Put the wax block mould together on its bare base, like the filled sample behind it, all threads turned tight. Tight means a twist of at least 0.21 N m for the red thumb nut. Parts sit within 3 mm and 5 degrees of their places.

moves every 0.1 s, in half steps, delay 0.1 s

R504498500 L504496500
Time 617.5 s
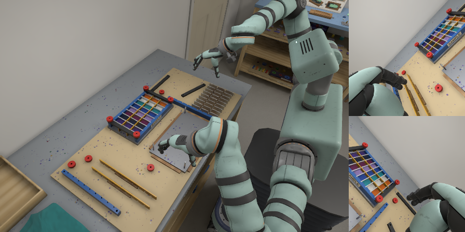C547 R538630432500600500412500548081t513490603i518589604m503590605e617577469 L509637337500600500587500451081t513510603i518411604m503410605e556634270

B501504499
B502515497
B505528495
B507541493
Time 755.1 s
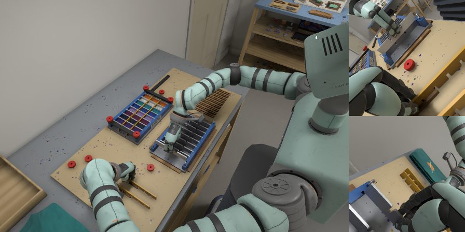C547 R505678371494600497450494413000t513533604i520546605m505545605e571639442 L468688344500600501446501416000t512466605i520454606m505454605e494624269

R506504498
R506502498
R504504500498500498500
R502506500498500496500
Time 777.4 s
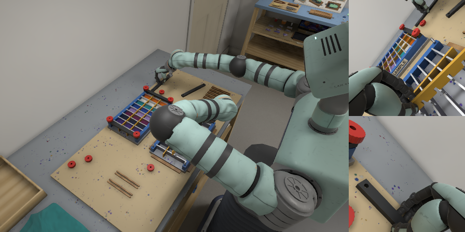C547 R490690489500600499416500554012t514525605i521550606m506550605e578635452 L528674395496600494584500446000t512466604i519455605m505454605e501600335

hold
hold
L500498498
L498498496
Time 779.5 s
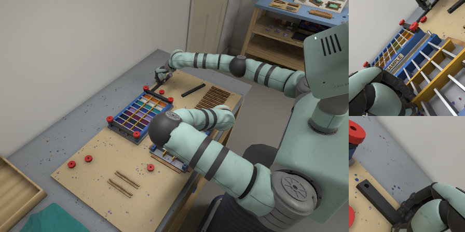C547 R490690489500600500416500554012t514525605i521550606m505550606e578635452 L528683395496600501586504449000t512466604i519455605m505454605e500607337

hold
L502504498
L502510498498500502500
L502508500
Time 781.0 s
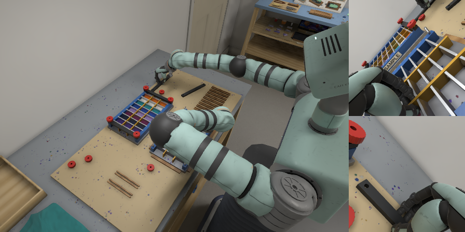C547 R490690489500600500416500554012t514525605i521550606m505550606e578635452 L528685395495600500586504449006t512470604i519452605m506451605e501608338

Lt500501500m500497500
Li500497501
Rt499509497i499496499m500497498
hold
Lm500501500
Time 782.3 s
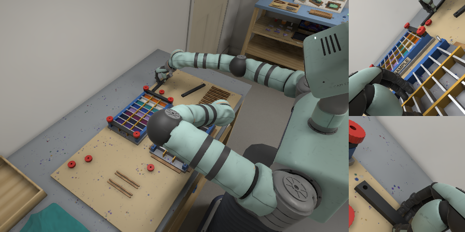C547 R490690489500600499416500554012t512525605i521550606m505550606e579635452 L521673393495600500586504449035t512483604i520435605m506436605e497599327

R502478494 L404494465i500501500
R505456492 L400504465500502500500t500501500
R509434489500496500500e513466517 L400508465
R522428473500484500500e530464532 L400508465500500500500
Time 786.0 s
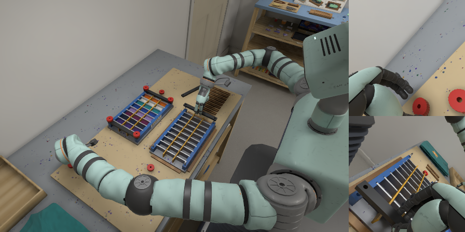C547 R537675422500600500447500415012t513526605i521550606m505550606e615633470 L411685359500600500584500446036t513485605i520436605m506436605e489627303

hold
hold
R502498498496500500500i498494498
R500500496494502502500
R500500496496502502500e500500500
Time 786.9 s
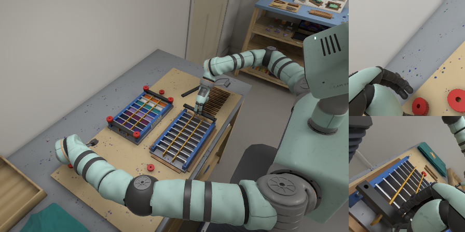C547 R537676421500600496446497416012t513525605i520550606m505550606e615633470 L411685359500600500584500446036t513485605i520436605m506436605e489627303

R502502500
L504494498
hold
hold
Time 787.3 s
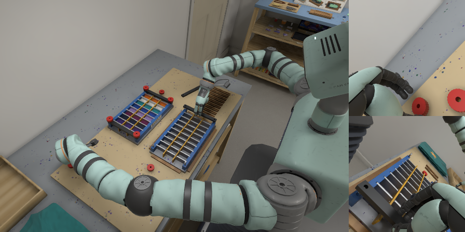C547 R537677421500600496446497416012t513525605i520550606m505550606e616633470 L411684359500600500584500446036t513485605i520436605m506436605e489626303

hold
R502508498
R502520498502500502500
R502518498
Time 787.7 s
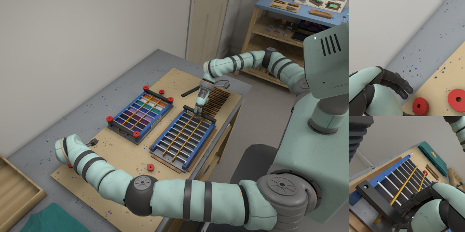C547 R537680421499600497446497416012t513525605i520550606m505550606e616635469 L411684359500600500584500446036t513485605i520436605m506436605e489626303

R502512498
hold
hold
R502500500t500508498i500495498m500497499
Rt500504499i500498499m500499500
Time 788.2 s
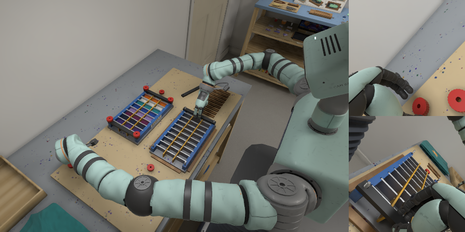C547 R537681421499600497446497416012t513525605i520550606m505550606e616636469 L411684359500600500584500446036t513485605i520436605m506436605e489626303

Rt500499500i499500500m500501500
Rt500499500i499501500
Rt500498500i499502500m500502500
Rt500498500i500503500m500502500
Rt500496500i500504500m500504500
Ri500508500m500505500
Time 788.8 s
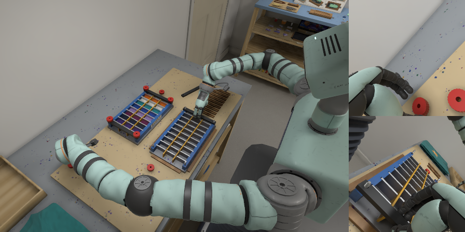C547 R537682421499600497446497416018t513522605i519552606m505553606e616636469 L411684359500600500584500446036t513485605i520436605m506436605e489626303

Rt500499500i501508500
R502498498t500501499i501507499
Ri501501500m500502500
Ri500498500
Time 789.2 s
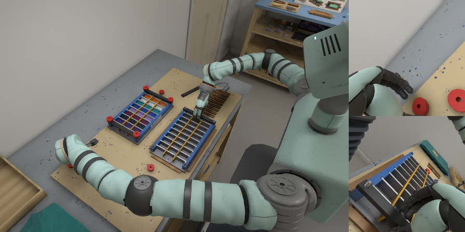C547 R537682421499600497446497416024t513521604i520560605m505556605e616636469 L411684359500600500584500446036t513485605i520436605m506436605e489626303

hold
hold
R502474506500506500500i500499500 L504510500
R501456514500514500500m500499500 L504522500
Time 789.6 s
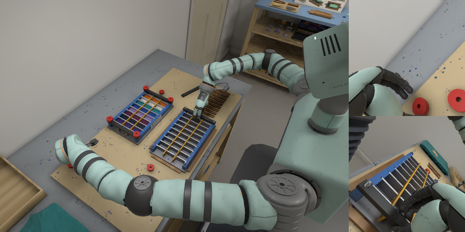C547 R537680422499600497445497417023t513522604i520557605m505557605e616635470 L411686359500600500584500446036t513485605i520436605m506436605e489627304

R500464522500524500500 L504520498500502502500
R500480530500532500500 L504516498
R502492534500534500500
R501500536500534500500
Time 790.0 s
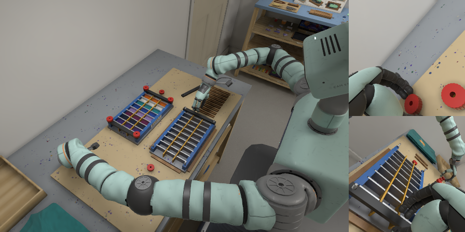C547 R537675428498600498428497431022t513522604i520557605m505556605e621630471 L411690360500600500584500445036t513485605i520436605m506436605e489630305

R501502536500536500500 L504496498
R502504534500536498500
R500502534502534498500
R500502534502534500500
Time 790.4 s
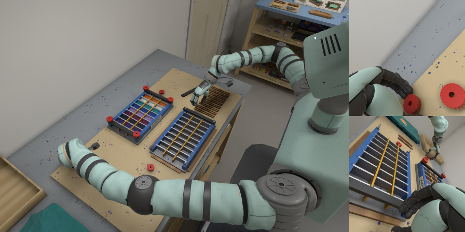C547 R536676436499600498412498453022t513522604i520557605m505556605e626628471 L411690360500600500584500445036t513485605i520436605m506436605e489630305

R500502534500536500500
R502502534500536500500
R502502534502534500500
R500502534502534500500
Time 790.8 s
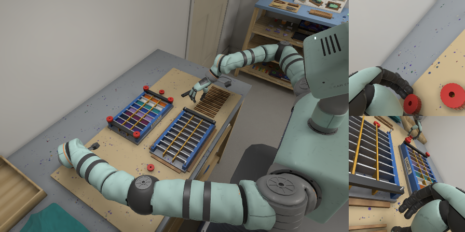C547 R536677444499600499402498478022t513522604i520557605m505556605e629626472 L411690360500600500584500445036t513485605i520436605m506436605e489630305

R500502534502536500500
R500502534500536500500
R500502534500534500500
R502502534502534500500
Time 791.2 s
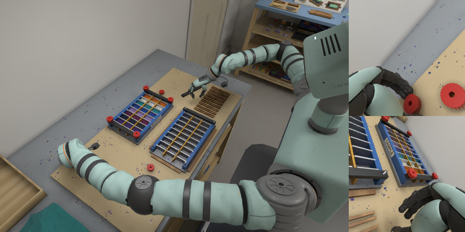C547 R536679452499600499400499505022t513522604i520557605m505556605e631626472 L411690360500600500584500445036t513485605i520436605m506436605e489630305

R502502534502536500500
R500502534500536498500
R500502534500534498500
R500502534502534500500
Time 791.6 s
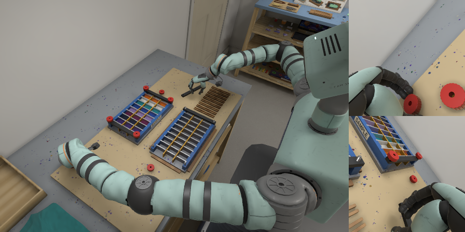C547 R536680460500600499405500532022t513522604i520557605m505556605e630626472 L411690360500600500584500445036t513485605i520436605m506436605e489630305

R500502534502536500500
R500502534502536500500
R500502534502534500500
R502502534500534500500
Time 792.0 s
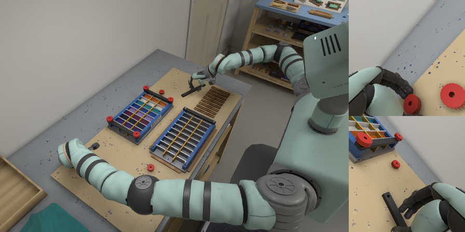C547 R535681469500600500417499556022t513522604i520557605m505556605e628628471 L411690360500600500584500445036t513485605i520436605m506436605e489630305

R502502534500536500500
R500504532502534498500
R500512526502526498500
R501518518500520500500
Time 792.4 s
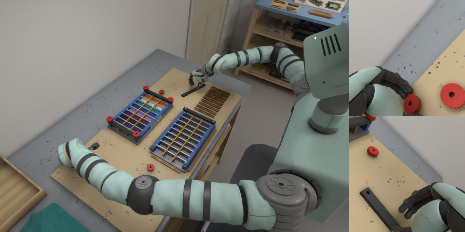C547 R535683476501600500434500575022t513522604i520557605m505556605e624629471 L411690360500600500584500445036t513485605i520436605m506436605e489630305

R501512508
hold
R502498498502500500500
hold
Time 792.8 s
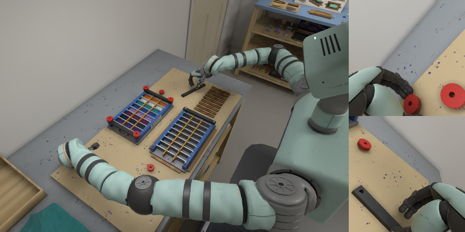C547 R535685477500600500437500578022t513522604i520557605m505556605e624630471 L411690360500600500584500445036t513485605i520436605m506436605e489630305

hold
Lt500497500i500502500m500502500
Lt500495500i500504500m500504500
Lt500495500i500504500m500504500
Lt500495500i500504500m500504500
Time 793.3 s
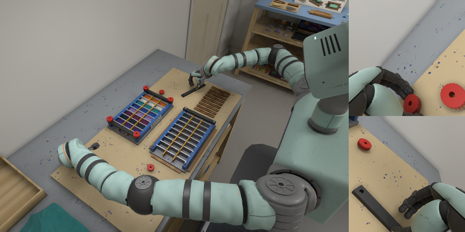C547 R535685477500600501437500578022t513522604i520557605m505556605e624631471 L411690360500600500584500445029t513481605i520440605m506440605e489630305

Lt500496500i500504500m500504500
Lt500496500i500504500m500504500
Lt500501500i500504500m500499500
Lt500498499i500499500m500501500
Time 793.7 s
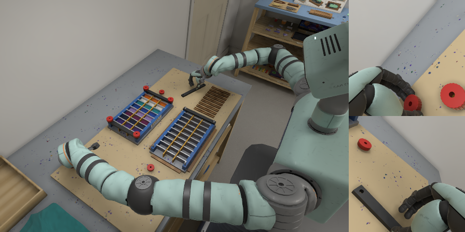C547 R535685477500600501437500578022t513522604i520557605m505556605e624631471 L411690360500600500584500445024t513479605i520443605m506442605e489630305

Lt500493498i500501499m500502499
hold
hold
Lm500503499
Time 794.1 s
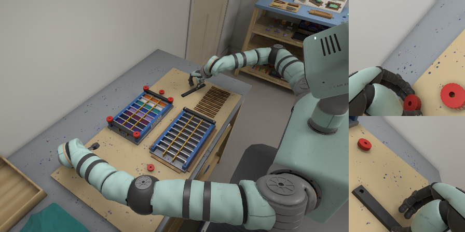C547 R535685477500600501437500578022t513522604i520557605m505556605e624631471 L411690360500600500584500445023t513477604i520443605m506442605e489630305

hold
Li499502500
hold
R502498500 Lt501495499i500503500
R502510498
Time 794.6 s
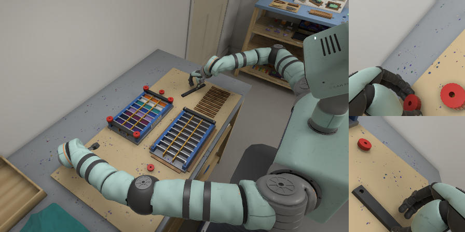C547 R535685477500600501437500578022t513522604i520557605m505556605e624631471 L411690360500600500584500445023t513478604i520443605m506442605e489630305

R502522498498500500500
R502522498
R502516498
R502508498
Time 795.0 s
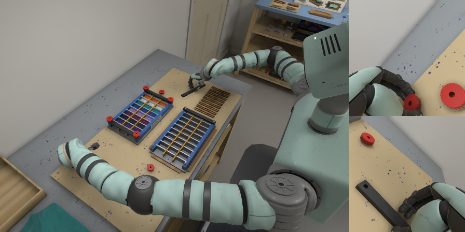C547 R535690477501600500437501578022t513522604i520557605m505556605e623633471 L411690360500600500584500445023t513478604i520443605m506442605e489630305

hold
hold
Rt500502500i500497500m500497500
Rt500504500i500494500m500495500
Rm500495500
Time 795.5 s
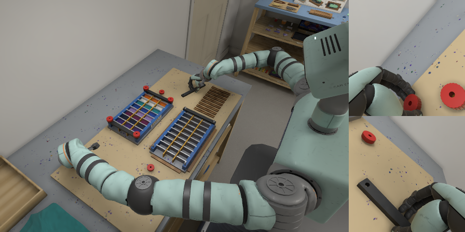C547 R535690477501600500437501578019t513523604i520555606m505554605e623633471 L411690360500600500584500445023t513478604i520443605m506442605e489630305

Rt500504500i500494500m500495500
Ri500494500m500495500
Rt500499500i500496499m500499499
Rt500504499m500498499
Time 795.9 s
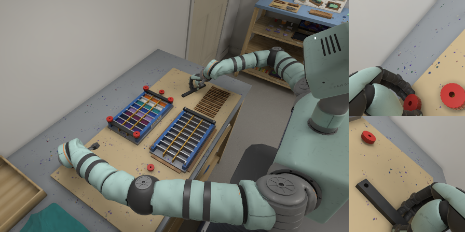C547 R535690477501600500437500578014t513523605i521549606m505550605e623633471 L411690360500600500584500445023t513478604i520443605m506442605e489630305

Rt500507499
Rt501508498i499498499m500498499
hold
Ri499497499m500497499
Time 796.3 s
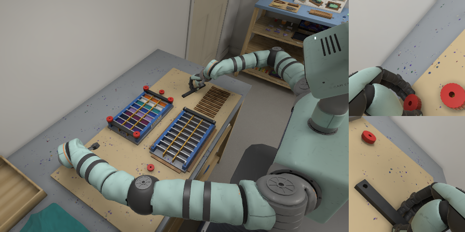C547 R535691477501600500437501578013t513525604i520550606m505551605e623633471 L411690360500600500584500445023t513478604i520443605m506442605e489630305

Rt501505499
hold
hold
hold
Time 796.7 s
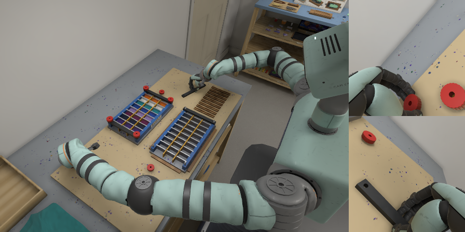C547 R535691477501600500437501578013t513525604i520550605m506550605e623633471 L411690360500600500584500445023t513478604i520443605m506442605e489630305

R500494498
R500492498
R502490498
R502486500
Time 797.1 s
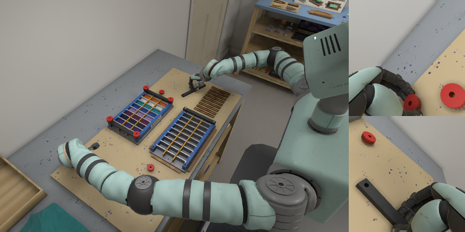C547 R535690477501600500437501578013t513525605i520550605m506550605e623633471 L411690360500600500584500445023t513478604i520443605m506442605e489630305

R502480498
R500458494500498500500e498478502
R497434488500494500500e496464504
R492428467500484500500
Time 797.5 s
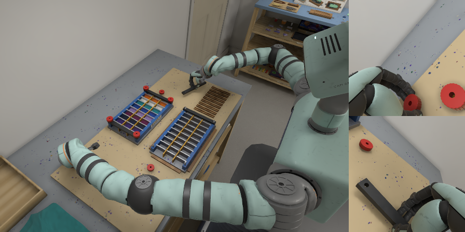C547 R535681476500600500435500576013t513525605i520550605m506550605e624628471 L411690360500600500584500445023t513478604i520443605m506442605e489630305

R486434443500474500500
R483456433500468500500
R481480426500464500500
R481492424500462500500
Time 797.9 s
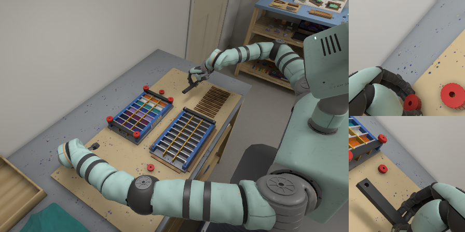C547 R531672462500600500419500559013t513525605i520550605m506550605e621625471 L411690360500600500584500445023t513478604i520443605m506442605e489630305

R481496424498462500500
R481496426498464500500
R481498426500464502500
R481498426500464502500t500507498
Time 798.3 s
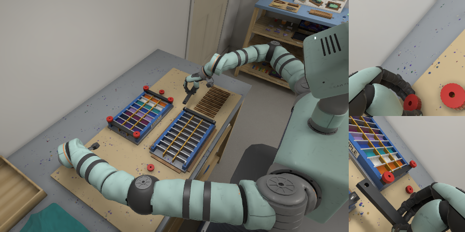C547 R526672446500600501406500534013t513525605i520550605m506550605e616628470 L411690360500600500584500445023t513478604i520443605m506442605e489630305

R483496427498464500500
R483496427498464500500
R481498426500464500500
R481498426500464500500
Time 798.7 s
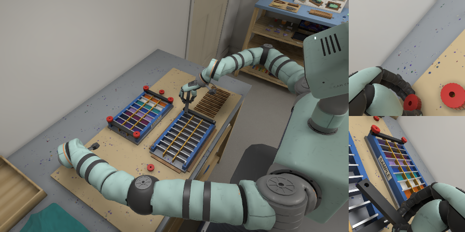C547 R521672429500600500400500507012t513525604i520550605m506550605e607630468 L411690360500600500584500445023t513478604i520443605m506442605e489630305

R481496424498464500500
R481496426498464500500
R483498429500464500500
R481498426500462502500 Li499503499
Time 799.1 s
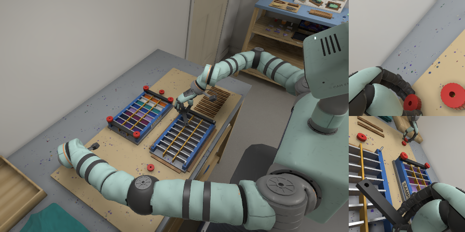C547 R517672413501600500402501479012t513525604i520550605m506550605e597633464 L411690360500600500584500445023t513478604i520443605m506442605e489630305

R481496426500462502500
R483496427500464500500
R483496427498464500500
R481498426498464502500
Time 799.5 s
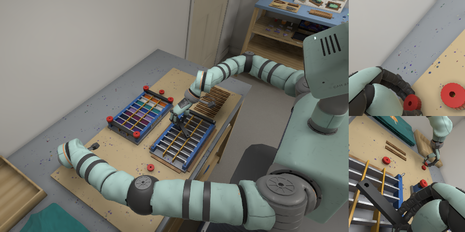C547 R512672397501600500413501452012t513525604i520550605m506550605e586635458 L411690360500600500584500445023t513478604i520443605m506442605e489630305

R481498428500464502500
R483496429500464500500
R483496427500464500500
R483496427498464500500
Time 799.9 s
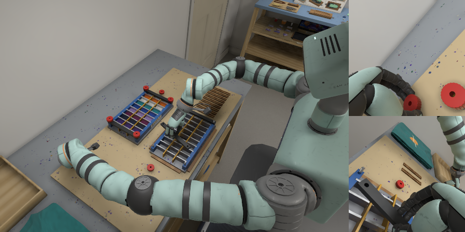C547 R507672381501600501429501429012t513525604i520550605m506550605e575636448 L411690360500600500584500445023t513478604i520443605m506442605e489630305

R483498431498466502500
R488508445500472502500
R493516463500482500500
R499510482500492500500
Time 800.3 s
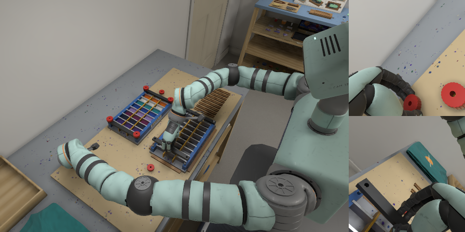C547 R503675368501600500446501416012t513525604i520550605m506550605e567638438 L411690359500600500584500445023t513478604i520443605m506442605e489630305

R502502496500498502500
hold
hold
hold
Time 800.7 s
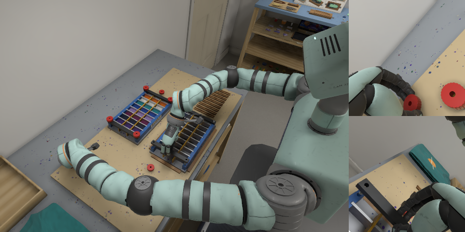C547 R503675367500600500447500415012t513525604i520550605m506550605e567639437 L411690359500600500584500445023t513478604i520443605m506442605e489630305

hold
hold
hold
R504496502
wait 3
R502498498500500504500
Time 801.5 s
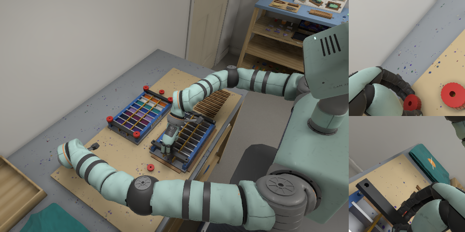C547 R503675368500600500447500415012t513525604i520550605m506550605e567639438 L411690359500600500584500445023t513478604i520443605m506442605e489630305

R500500496500500506500
hold
R502498500502500502500
R502500500
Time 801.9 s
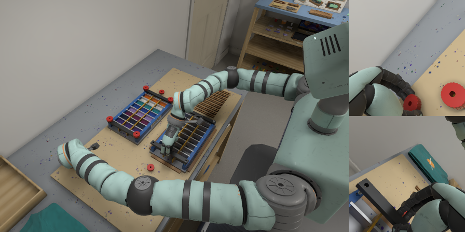C547 R503676367497600500447499415012t513525604i520550605m506550605e567639438 L411690359500600500584500445023t513478604i520443605m506442605e489630305

R504502500
R504502500
R504502500
hold
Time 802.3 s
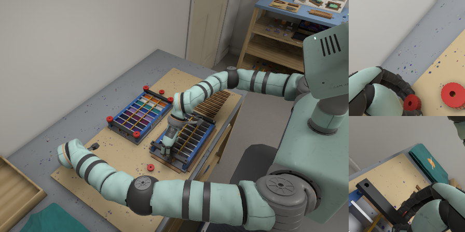C547 R503677367497600501447499415012t513525604i520550605m506550605e567640437 L411690359500600500584500445023t513478604i520443605m506442605e489630305

R502498500
hold
hold
R504508500t502506499i500498500
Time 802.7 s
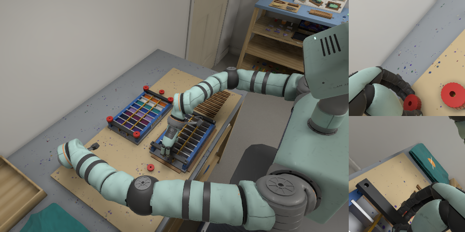C547 R503677367497600501447499415012t513525604i520550605m506550605e567640437 L411690359500600500584500445023t513478604i520443605m506442605e489630305

R504518500498502502500
R504518500
R504512500
hold
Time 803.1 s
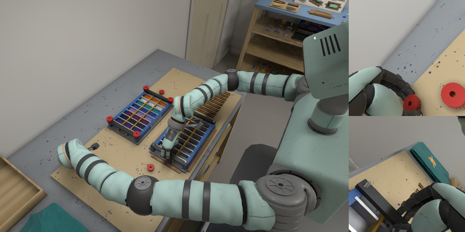C547 R503681367496600500446498416013t513525605i521550606m506550606e568643437 L411690360500600500584500445023t513478604i520443605m506442605e489630305

hold
Rt501505499
Rt500502500i500499500m500499500
Rt500499500i500501500m500501500
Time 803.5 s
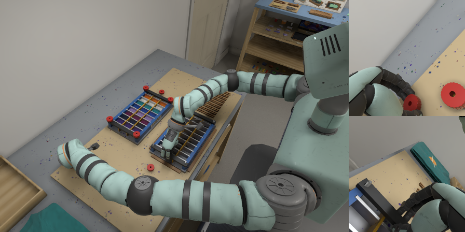C547 R503681367496600500446498416013t513525605i521551606m506551606e568643437 L411690359500600500584500445023t513478604i520443605m506442605e489630305

Rt500499500i500502500m500502500
Rt500498500i500502500m500502500
Rt500497500i500503500m500503500
Rt500495500i500504500m500504500
Rt501495500
